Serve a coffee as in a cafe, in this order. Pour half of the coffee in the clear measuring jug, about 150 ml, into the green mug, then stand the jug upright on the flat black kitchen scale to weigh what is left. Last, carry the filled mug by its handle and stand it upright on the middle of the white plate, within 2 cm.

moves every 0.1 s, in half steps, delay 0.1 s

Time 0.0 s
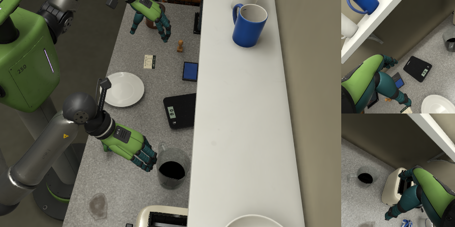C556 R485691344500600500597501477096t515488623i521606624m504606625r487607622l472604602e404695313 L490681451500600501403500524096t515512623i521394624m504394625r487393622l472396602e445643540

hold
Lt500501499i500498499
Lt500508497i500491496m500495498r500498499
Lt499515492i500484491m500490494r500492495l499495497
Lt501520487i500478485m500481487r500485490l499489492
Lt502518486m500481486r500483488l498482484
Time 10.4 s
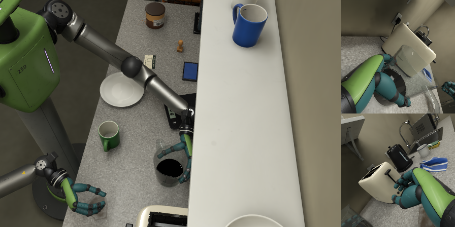C556 R458749330597523501503491400017t514531624i521563625m504563625r488564622l473565609e334757323 L515756365427523436434499575096t514512622i520390621m503391624r487393622l472396603e473747471

L472422537504506502500e519484565
L464420542506506502500
L462420546506508502500
L460422548506508504500t500479502i500515504m501515502r501508502
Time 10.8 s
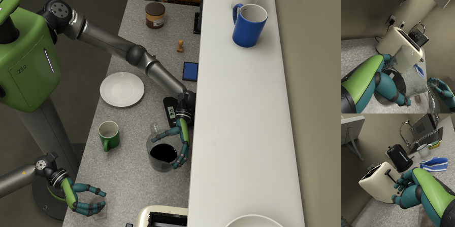C556 R458749330597523501503491400017t514531624i521563625m504563625r488564622l473565609e334757323 L507740373424525440437495578096t514511623i520389620m503390624r487393622l472396603e477743485

L458436550506508504500
L453452556508510502500
L447466565508512504500e501482566
L443480569508512504500t498481502m501517502e495484568
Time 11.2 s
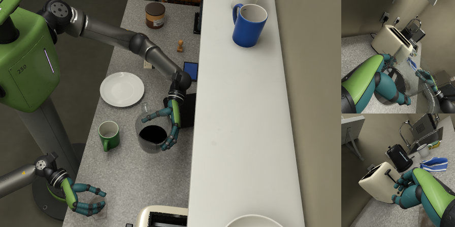C556 R458749330597523501503491400017t514531624i521563625m504563625r488564622l473565609e334757323 L497728385420528447443489581096t515509623i520388620m503389624r487392622l472396603e479739499

L442490571510512503500
L440496571510512503500
L438498573510514503500
L438498575510514503500t497481502i501517505r502509502
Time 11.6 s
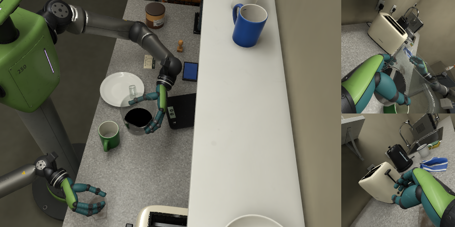C556 R458749330597523501503491400017t514531624i521563625m504563625r488564622l473565609e334757323 L483727401415529456450481584096t514510623i520388620m503389624r487392622l472396603e477736514

L440500573510512503500
L440504571510512503500
L441512569510512503500e473482561
L445522565510512503500t499482502i500517505r501510502e471482560
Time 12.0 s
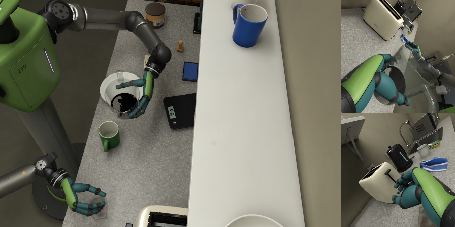C556 R458749330597523501503491400017t514531624i521563625m504563625r488564622l473565609e334757323 L469728417411530466458473587096t513510623i521388620m504389624r487392621l472396603e471734528

L449530561508512504500e469488554
L455536554508510502500e468490548
L462534546506508502500e472490539
L470530538506506502500
